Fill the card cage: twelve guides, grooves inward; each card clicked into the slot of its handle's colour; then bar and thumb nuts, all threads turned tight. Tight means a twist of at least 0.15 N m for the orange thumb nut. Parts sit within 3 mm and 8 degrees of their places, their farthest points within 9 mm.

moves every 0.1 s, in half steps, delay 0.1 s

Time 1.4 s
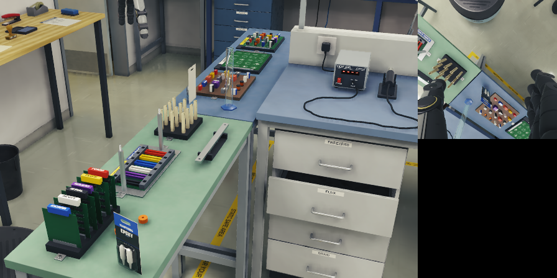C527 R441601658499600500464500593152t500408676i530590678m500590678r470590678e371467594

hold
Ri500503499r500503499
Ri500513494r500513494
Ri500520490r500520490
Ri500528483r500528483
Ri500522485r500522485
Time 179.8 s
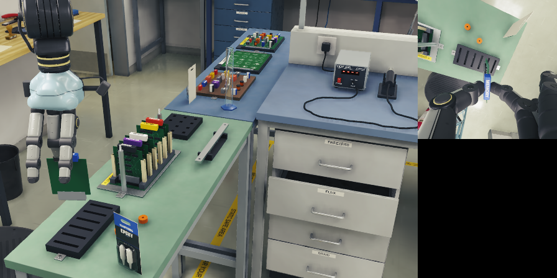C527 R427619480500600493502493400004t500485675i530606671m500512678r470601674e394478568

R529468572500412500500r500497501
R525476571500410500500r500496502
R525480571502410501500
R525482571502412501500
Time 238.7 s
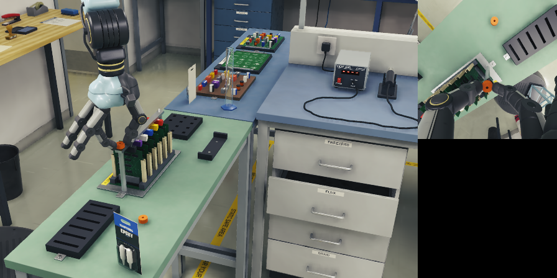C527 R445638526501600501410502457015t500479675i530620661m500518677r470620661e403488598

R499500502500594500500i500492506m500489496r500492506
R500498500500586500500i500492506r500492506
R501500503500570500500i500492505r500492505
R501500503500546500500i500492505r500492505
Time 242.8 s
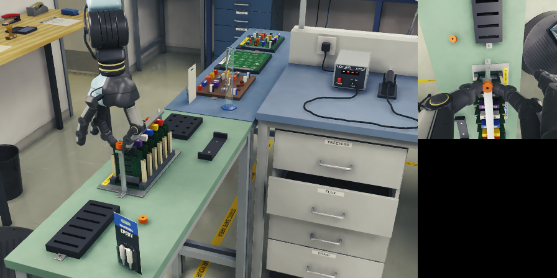C527 R445638526501600499410501544017t500479675i530595676m500519678r470599675e410499613

Rt500499500
R500492500t500496500m500503500
R500478500t500495500m500504500
R503462495500494500500t500496500
R507450486500484500500i500512494r500510494
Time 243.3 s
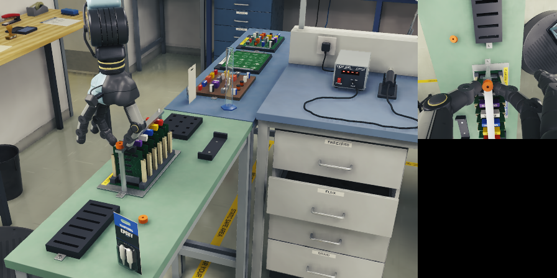C527 R445636526501600499410501544022t500476675i530595676m500522677r470599675e409499614

R515456470500462500500t500498501i500517491m500502501r500516490
R521478453500436500500i500517490
R527496446500418500500i500516489r500510493
R524504452500412500500i500513490m500501500r500506495e507486428
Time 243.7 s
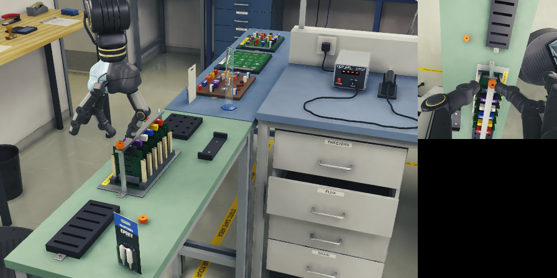C527 R448628520501600500402501518028t500473675i530609668m500525678r470613667e407493607

R519504462501410498500t500499500i500510492r500505495e502486434
R517508466501410498500i500506495r500505496e499486435
R517510466500410500500i500504497
R516512468500410500500
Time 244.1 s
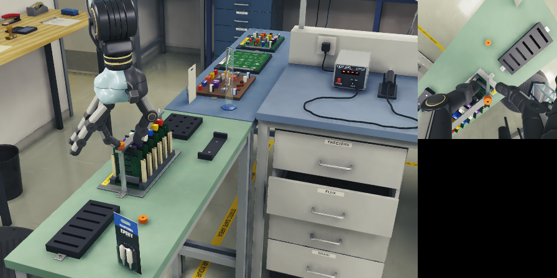C527 R452629511501600501411502454030t500472676i530622658m500525678r470616665e408490592

R515514470501410498500r500505496
R513516469501410498500r500505496
R515518470501408498500
R513522473500408500500
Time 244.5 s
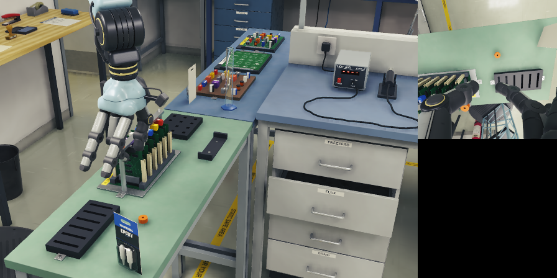C527 R456633504500600503459502409030t500472676i530625657m500525678r470622660e408489578

R513524475500410500500
R511528479501410498500e504508448
R510530480501410498500
R509532482500410500500
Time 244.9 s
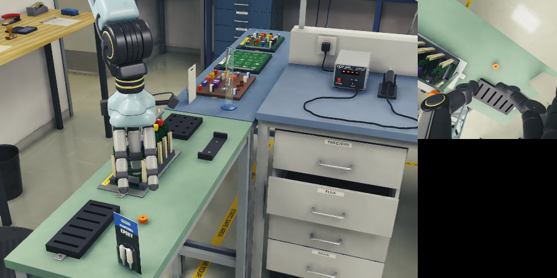C527 R458638499499600503526503404030t500472676i530625657m500526678r470625657e408490566

R508534484500410500500
R507538486500410500500
R506546487500412500500
R506558487500414500500
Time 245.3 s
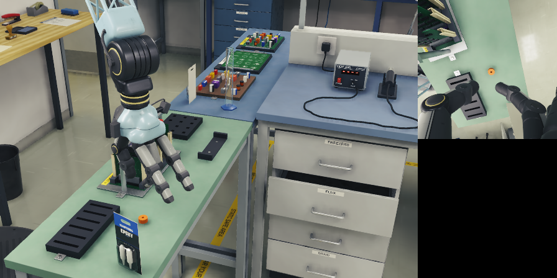C527 R460646495497600502581504441030t500472676i530625657m500526678r470625657e409493555

R504562491501430498500
R503556495501456498500
R501540498500480500500
R499526502500494500500
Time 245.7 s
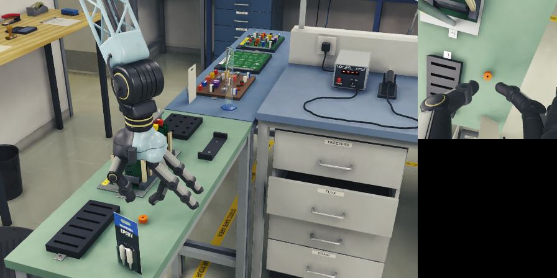C527 R461658493496600501599504487030t500472676i530625657m500526678r470625657e412499545

R500514500
hold
hold
hold
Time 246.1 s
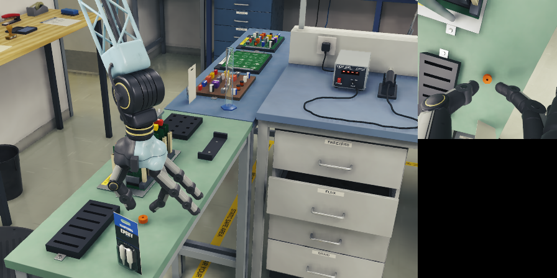C527 R461662493496600501599504490030t500472676i530625657m500526678r470625657e413501543

hold
R497506501
R496514500
R497524501
R500530500t500501500m500498500
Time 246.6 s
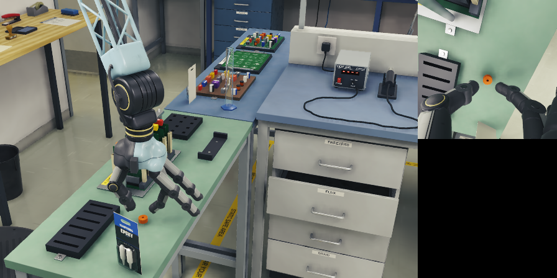C527 R461663493496600501599504490030t500472676i530625657m500526678r470625657e413502543

R500530500498500499500
R500524500t500505499i500497503m500492498r500497502
R499516502t500502500i500499500m500499500r500500499
R500510500t500503499i500499501m500496499r500499500
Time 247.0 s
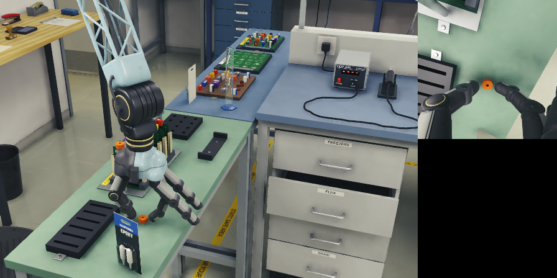C527 R461669493496600500599504490026t500473676i530625657m500523678r470624658e416505541

Rt500500501i500501499m500501501r500502498
R500502500t500503501m500497501
Rt500503501
Rt500505500m500497501r500501500
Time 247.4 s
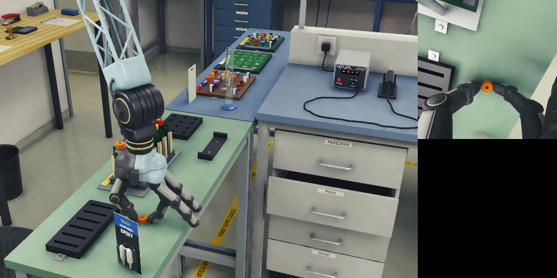C527 R461670493497600500599503490022t500475676i530623659m500520677r470624657e416506541

Rt500505500m500496501
Rt500502499m500497499
Rt500506498i500499500m500491497r500496503
Rt500510496i500495504m500484493r500492506
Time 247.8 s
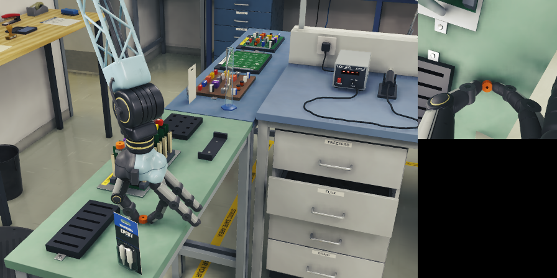C527 R461670493497600500599503490017t500478676i530623659m500519678r470625656e416506541

R498502499t500511495i500492507m500483493r500493506
R498488499t500511496i500493505r500492506
R499470502i500495504r500492506
R499444506500494500500i500495503r500492506e479466523
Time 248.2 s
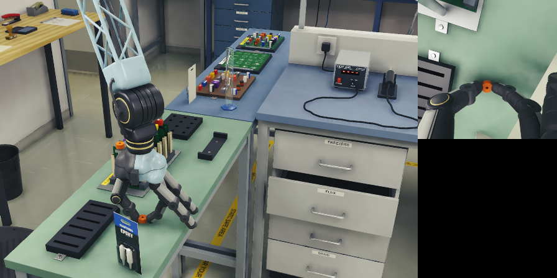C527 R461670493497600500599503490014t500479675i530613666m500517677r470617663e416505541

R500426513500484500500i500494504r500492505
R502420523500470500500r500492505
R501422534502456501500i500494503m500483494r500492505
R503430548501436503500i500496502r500492505
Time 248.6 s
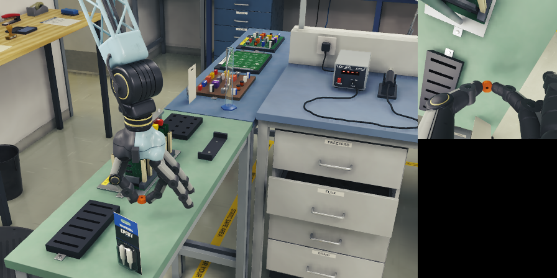C527 R461655496497600500600503502014t500479675i530607671m500517677r470607670e409496546

R502438559499422502500i500497502r500493504
R503448562500414500500i500495502
R501458561500410500500
R501466561502408501500i500498501m500483493r500498501
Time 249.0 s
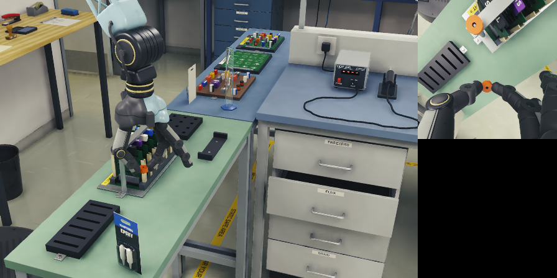C527 R461642507498600498585503553014t500479675i530602673m500517678r470599675e399485550

R502472564501408503500i500496502
R502476564500408500500
R503478566500408500500i500497501
R502480568502408501500
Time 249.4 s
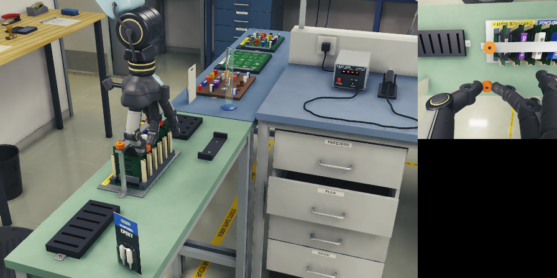C527 R462636520499600497532503595014t500479675i530597676m500517678r470598676e391479550

R503484566502408501500i500499500e479486501
R501488565502408501500
R502488568500408500500
R502488568500408500500
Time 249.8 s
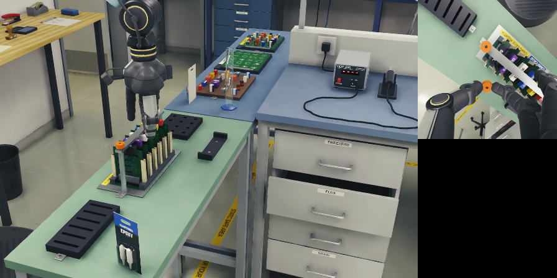C527 R462632535500600498464502593014t500479675i530595676m500517678r470597676e386476550

R502490568500408500500
R501492570502408501500
R501494574502408501500
R503496584502410501500
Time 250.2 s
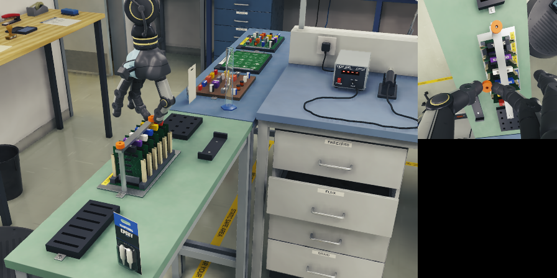C527 R463630549502600498413502549014t500479675i530595676m500517678r470597676e384475549

R504496596503412499500
R505498603503428499500e514512485
R504502600500448500500e522522473
R503514575500470500500e528526471
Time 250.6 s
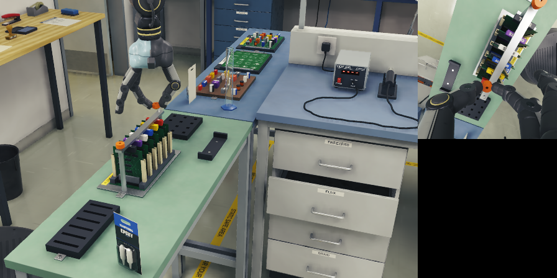C527 R463629569502600501401502489014t500479675i530595676m500517678r470597676e385476547

R502522546503488499500e528526476
R501522521e521518484
R501518507e513512493
Re506506496
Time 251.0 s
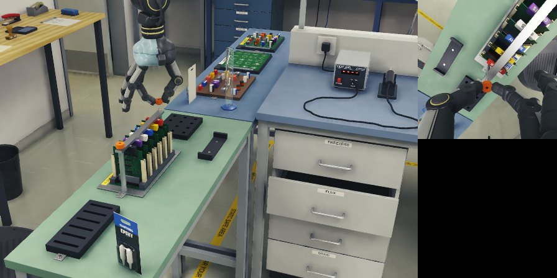C527 R464633580502600501403502475014t500479675i530595676m500517678r470597676e390481543

R498502499500500500500
hold
hold
R501500498
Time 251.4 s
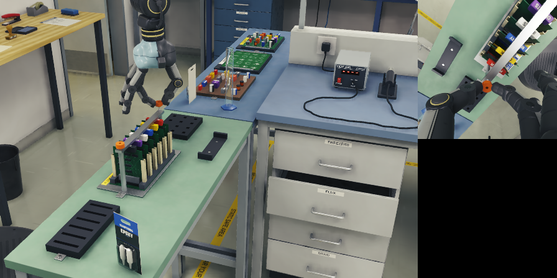C527 R464634580502600501403502475014t500479675i530595676m500517678r470597676e391481542

R501504498
R501508498
R500510500498500499500
R500510500
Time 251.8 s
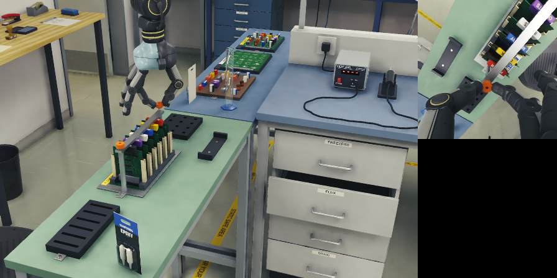C527 R464635580502600501403502475014t500479675i530595676m500517678r470597676e392482542

R499510502
R498514499
R500498500
hold
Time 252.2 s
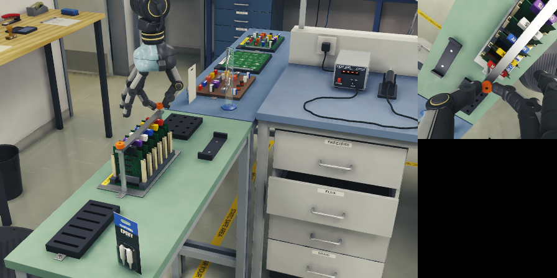C527 R464636580503600500403503475014t500479675i530595676m500516677r470597676e393482543

hold
hold
hold
hold
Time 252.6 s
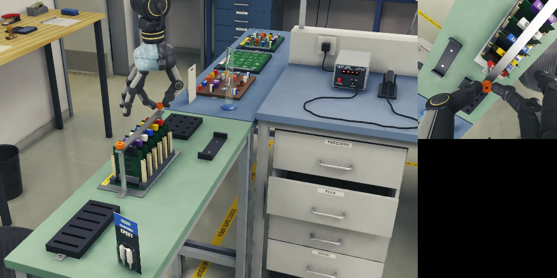C527 R464636580502600501403502475014t500479675i530595676m500517677r470597676e392482543

R498498499
R498494499
R498492499
R500494500
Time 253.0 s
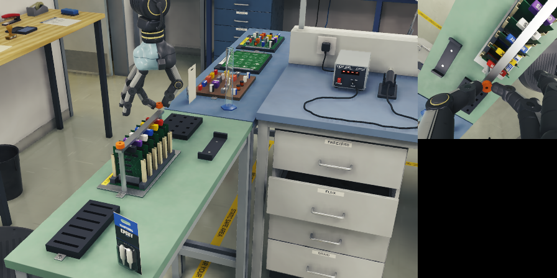C527 R464635580502600501403502475014t500479675i530595676m500517677r470597676e392482543

hold
hold
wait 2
R500502500502498501500
R500506500
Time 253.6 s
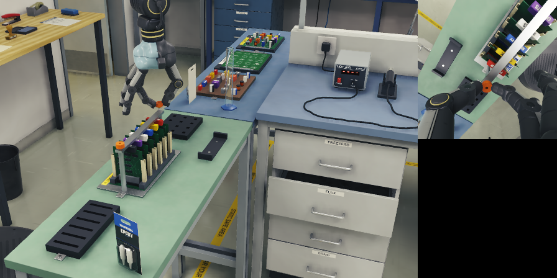C527 R464634580502600501403502475014t500479675i530595676m500517677r470597676e391481543

R500510500
R500512500
R497512501
R500512500
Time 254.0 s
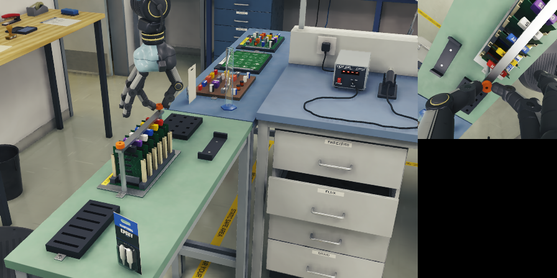C527 R464636580502600501403502475014t500479675i530595676m500517677r470597676e393483542

R500512500
R500510500
R500500500
hold
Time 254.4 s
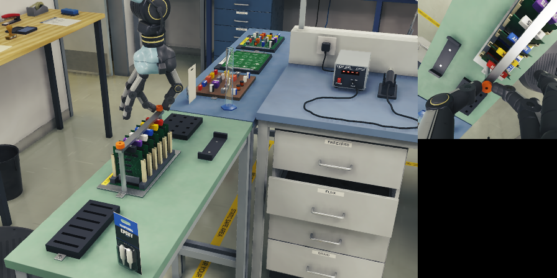C527 R464638580502600501403502474014t500479675i530595676m500516677r470597676e394483542

hold
hold
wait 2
R502500501499526502500
R502500501499552502500t500510497m500485494
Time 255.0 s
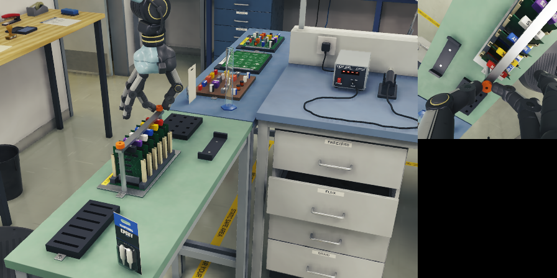C527 R464637580502600501403502476014t500479676i530595676m500517677r470597676e393483542

R502500501499576502500t500509497m500486494
R502500501500592500500m500486495
R502500501500600500500m500487495
R502500501500600500500t500508497
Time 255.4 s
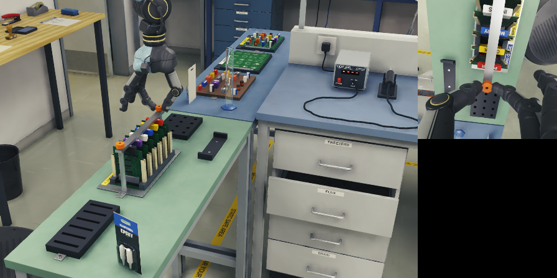C527 R464637580501600500406501535014t500479676i530595676m500517677r470597676e394481550

R501500498500600500500
R501500498500600500500
R500500500500602500500
R500500500500604500500
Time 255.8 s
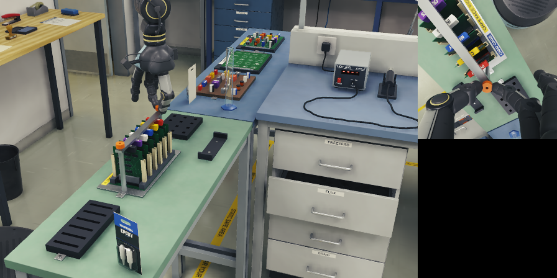C527 R464638580500600500454501589015t500479675i530595676m500517677r470597676e393478560

R501500498499604502500
R501500498499604502500
R501500498498604499500
R498500499498604499500
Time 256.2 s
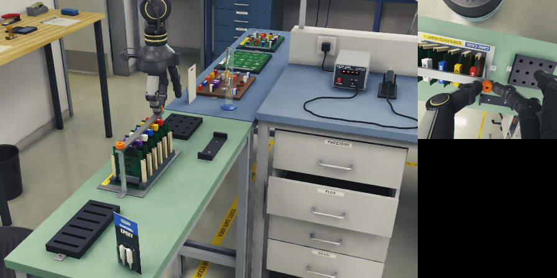C527 R464638580499600499530501595015t500479675i530595676m500517677r470597676e393478570

R498500499500604500500
R498500499500604500500
R498500499500602500500
R498500499499602502500
